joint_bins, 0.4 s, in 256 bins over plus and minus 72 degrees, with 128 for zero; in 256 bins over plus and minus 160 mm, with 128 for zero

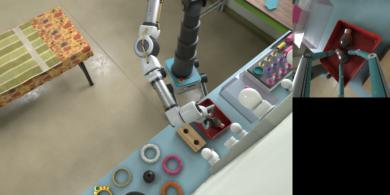R joints 51 32 -57 47 -89 81 -104, 595 -163 42, -15 50 -85, 23 -82 -52, 54, tips 0 -34 199, 29 16 200, -29 17 199. Torso joints 479. Base. Camera 973 -588 1194, -46 12 -88, 32 95 -4

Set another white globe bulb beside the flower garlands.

133 135 127 142 122 124 171 84 128 128 128 128 128 128 128 128 128 128 128 128 128
